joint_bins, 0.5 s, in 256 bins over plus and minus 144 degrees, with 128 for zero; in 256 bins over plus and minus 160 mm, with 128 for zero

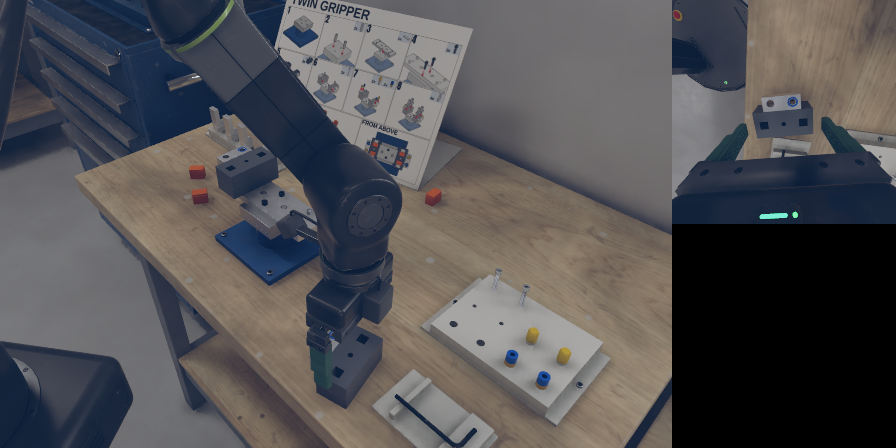R joints 55 44 102 0 33 -122, 247 -382 863, 0 1 -100, 91 -40 0, 106. Torso joints 494. Base. Camera -166 -437 1386, 77 13 -63, 16 -99 -1

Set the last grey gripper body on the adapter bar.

128 131 128 128 125 128 246 128 128 128 128
